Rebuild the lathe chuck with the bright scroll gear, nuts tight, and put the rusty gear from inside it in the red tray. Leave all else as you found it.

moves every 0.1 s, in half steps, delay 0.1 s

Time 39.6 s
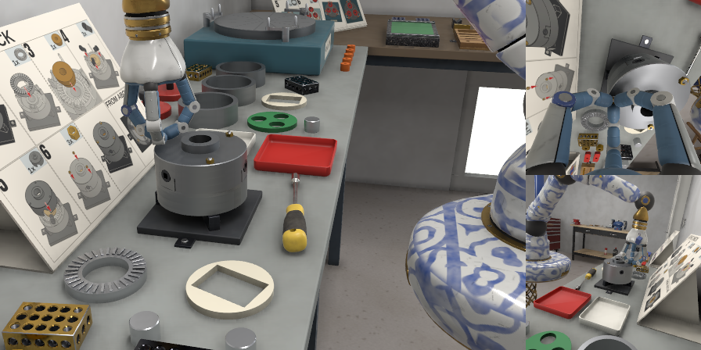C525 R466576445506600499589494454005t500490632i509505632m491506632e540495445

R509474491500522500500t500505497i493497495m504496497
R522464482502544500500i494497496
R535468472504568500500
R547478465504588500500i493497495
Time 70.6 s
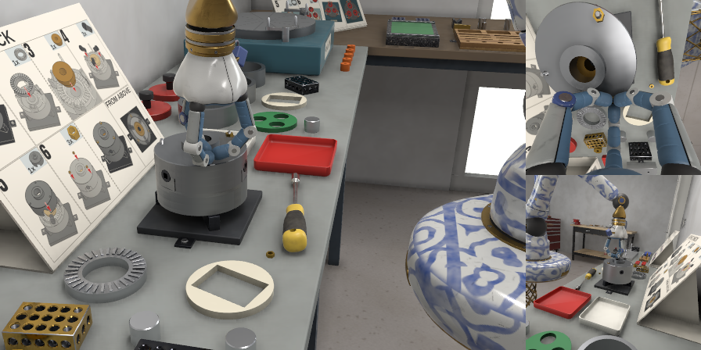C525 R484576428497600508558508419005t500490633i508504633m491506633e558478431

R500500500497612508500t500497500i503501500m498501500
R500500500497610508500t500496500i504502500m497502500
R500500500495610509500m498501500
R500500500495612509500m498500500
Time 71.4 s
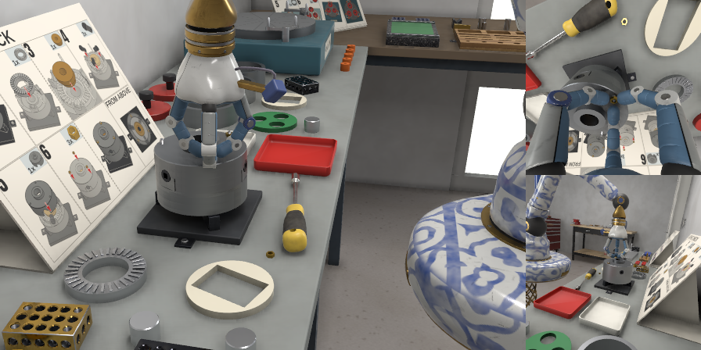C525 R484576429497600508411501455015t500485633i513507633m487508633e558477423

R500500500497610508500
R500500500495612509500
R500500500495612509500
R500500502497610508500
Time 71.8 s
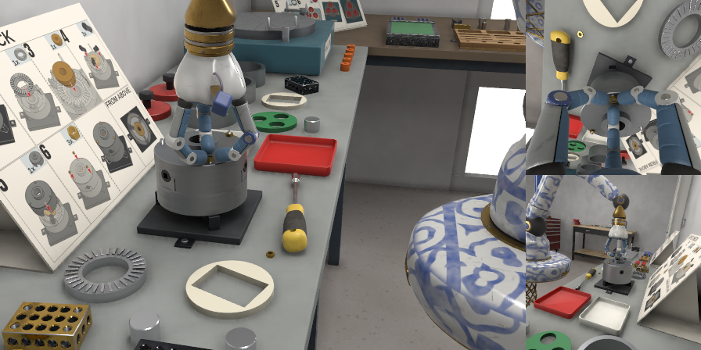C525 R484576429497600508408494538015t500485633i514507633m487508633e558477420

R500500502497610508500
R500500500497610508500
R500500500497610508500
R500500500497612510500e501498494
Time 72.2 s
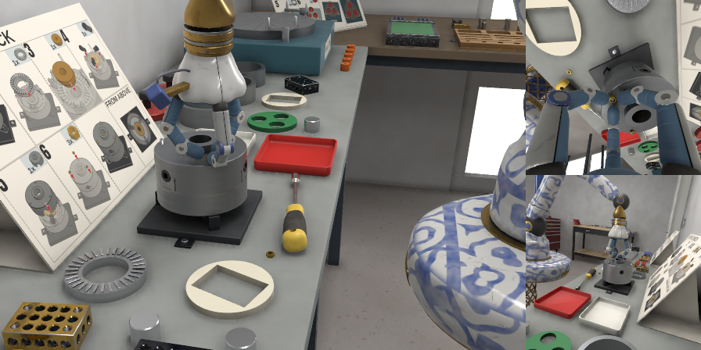C525 R484576429498600508468491594015t500485633i514507633m487508633e557477417

R500498500497612510500
R500498500497612508500
R500500500497610508500t500504500i497499500m503498500
R500502500497610510500t500506500i495498500m505497500
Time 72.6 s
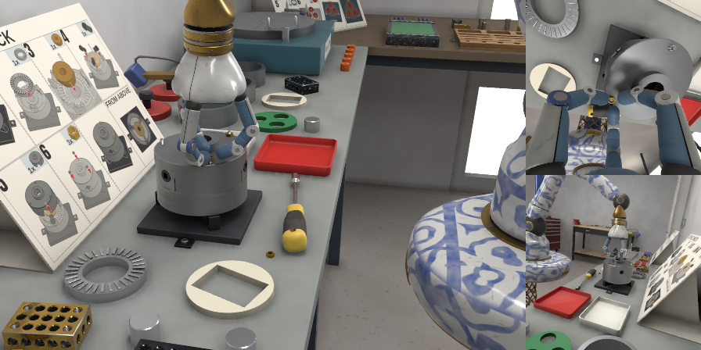C525 R484576429498600508552494585015t500485633i514507633m487508633e557477415

R502502500497604510500
R500502500498564504500t500505499i495497499m505497499
R500502502500514500500t500500499i495497499m500499499
R500504502502456496500i495497500
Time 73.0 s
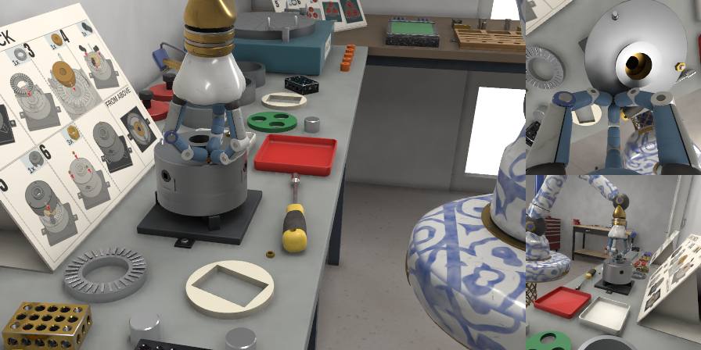C525 R484577428498600508595500532006t500489634i509505633m491507634e557477412

R500504502501410494500t500503498i497498498m504497497
R500502500503392492500t500506497i496497496m507496496
R500502500503388490500t500508496i494496494m510495494
R502504500503388490500
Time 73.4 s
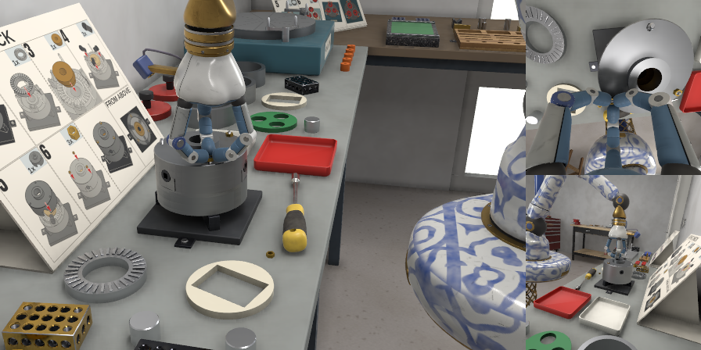C525 R484577429497600508565496576006t500488633i507505633m490506633e557477414

R502504502503388492500m508494494
R502502502503388492500i492496494
R500504502503388492500
R500504502503388492500
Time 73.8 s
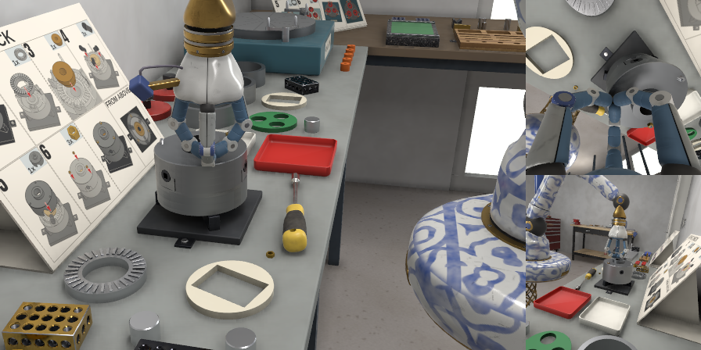C525 R484576428497600508486492599005t500489633i509504633m492507633e557477417

R500504502503386492500
R502504502503386490500
R502504502503388490500
R502504502501388492500i490497494m506493495
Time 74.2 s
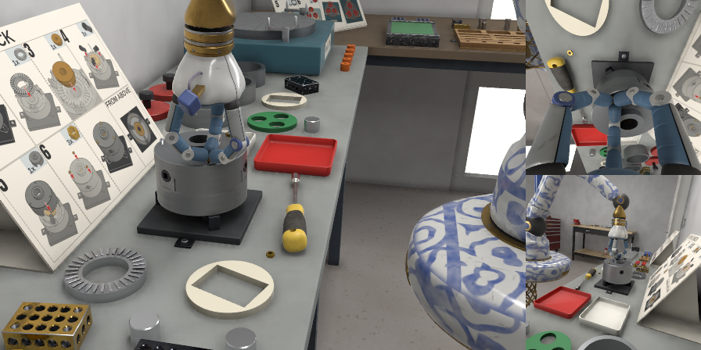C525 R484576428497600508416493554005t500489633i509504633m492507633e557477420

R500504504501388492500
R500504504503388492500
R500504502503388494500
R500504502501388494500
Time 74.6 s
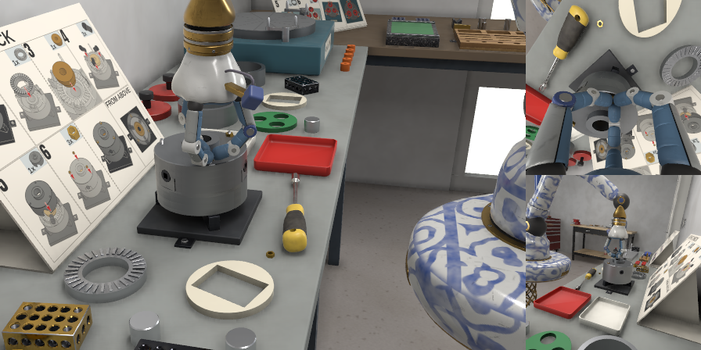C525 R484576428498600507404499474005t500490633i509504633m492507633e557477424

R500504504503388494500
R500504504503388494500
R500504502503388494500
R500504502501388494500
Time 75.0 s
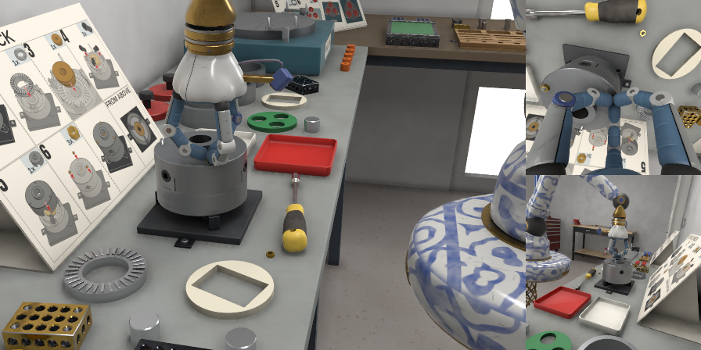C525 R484576428497600506455504411005t500490633i509504633m492507633e558477427

R500504502501388494500
R500504502503386494500
R500504502503386494500i490498493m506493495
R500504502501388494500
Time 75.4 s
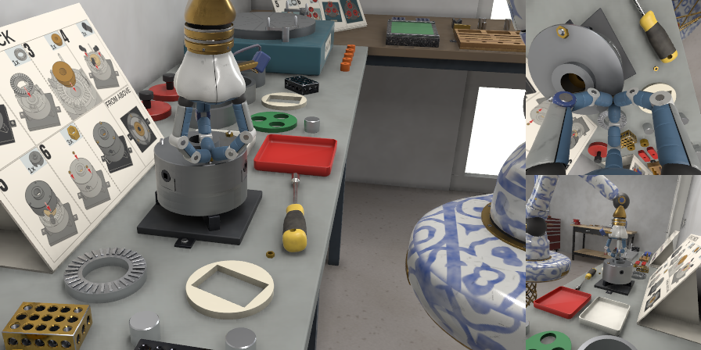C525 R484576428498600505538506408004t500490633i509504633m492507633e558478431

R500504500502396496500
R500504500502434498500
hold
hold
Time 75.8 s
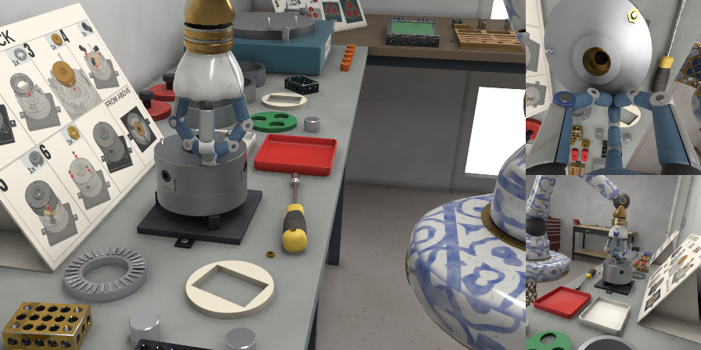C525 R484576429498600505588504453004t500490633i508505633m492506633e558479435

R500504500500498500500
R500502500
R500496500
R498488500
R486476499500500500500t500505496i492497494m505494495
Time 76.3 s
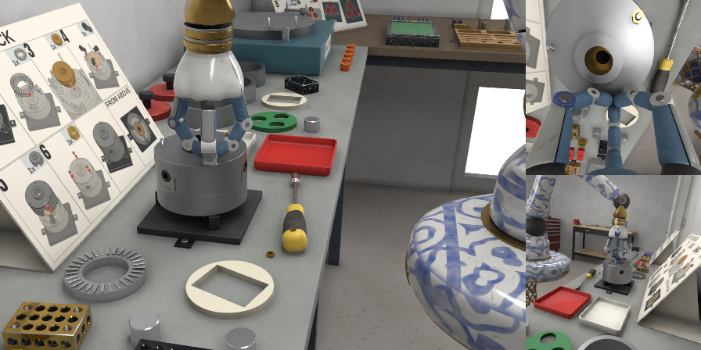C525 R484576429498600505589504454004t500490633i508505633m491506633e558479435

R474470497500508500500t500505497i494497496m504496497
R471480495498546500500
R476492496496586502500
R478498496496602504500t500505496i493496495m506496496
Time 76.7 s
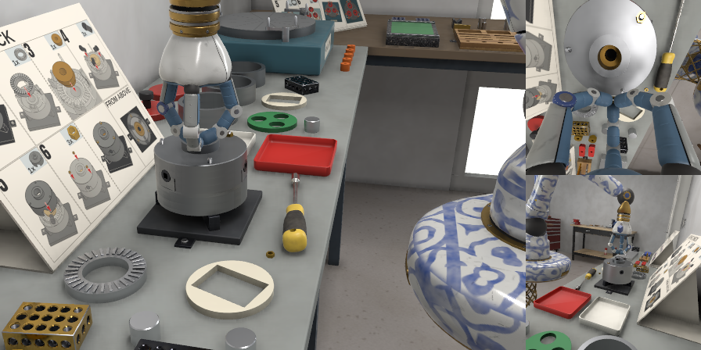C525 R480571428499600505581504441004t500490633i508505633m491505633e555480435

R478500496496604504500t500506496i493496494m506496495
R474502497496604502500i492495494m507496495
R472502497496604502500
R469504495498604502500
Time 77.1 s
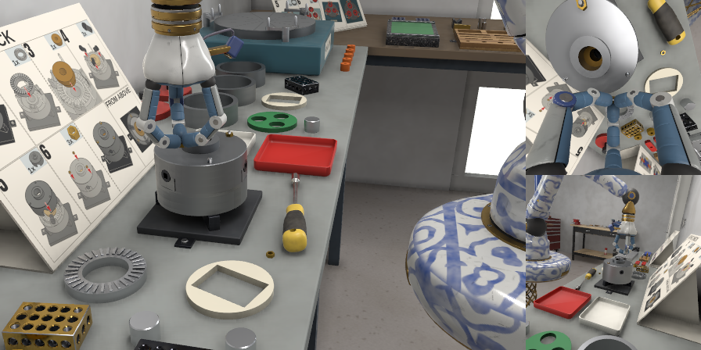C525 R475571427499600503514503401004t500490633i508506633m491505633e551482431

R467506495498604502500
R467508495496604502500
R469510495496606502500
R471512495498606502500
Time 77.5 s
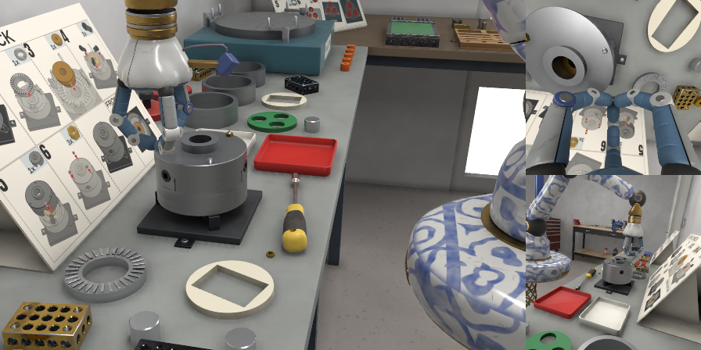C525 R467572426499600502439501421004t500490633i508505633m491505633e545485427

R472514497498604502500
R476516496498604500500
R478520496496602500500
R476530496498584502500
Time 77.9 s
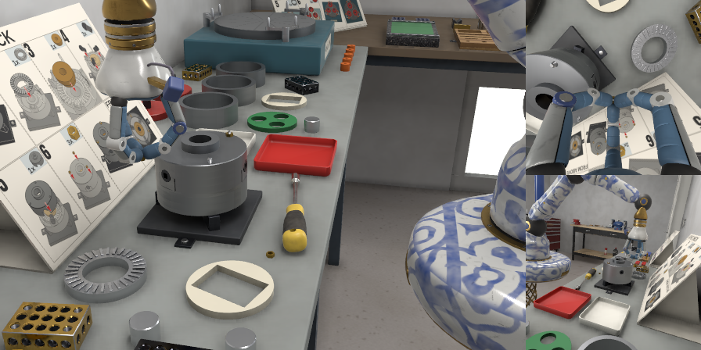C525 R461575425500600501400500490004t500490633i508505633m491505633e538489423

R476544496500560502500t500506495i493494494m508497495
R478570496500532500500
R484590498
R492590499
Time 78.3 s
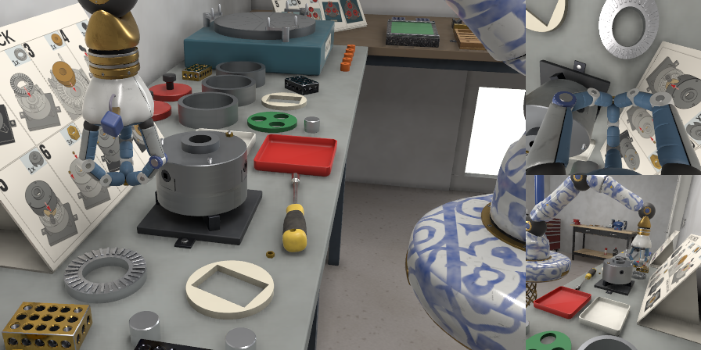C525 R456586424500600501407500537004t500490633i508505633m491505633e532496420

R500578500
R502554500
R502530500
R502512500t500506496i494494495m507498496
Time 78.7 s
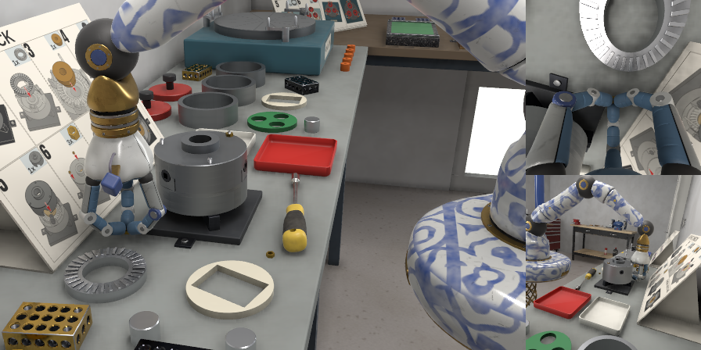C525 R455603424500600501407500538004t500490633i508505633m491505633e526503421

Rt500505497i495495496m506499497
Ri495495495
hold
hold
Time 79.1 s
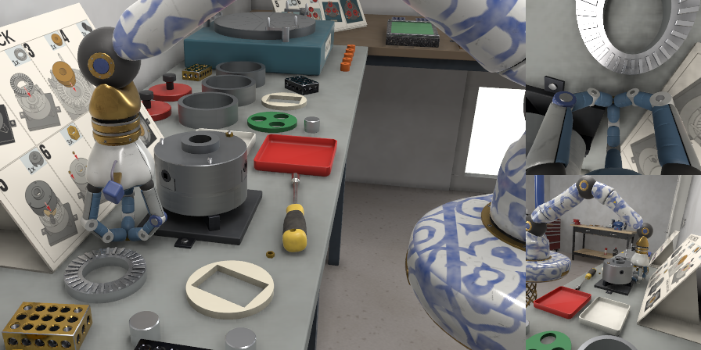C525 R455604424500600501407500537004t500490633i508505633m491506633e526503421

R500502500
hold
R500500500
Rt500505496i493495494m507498495
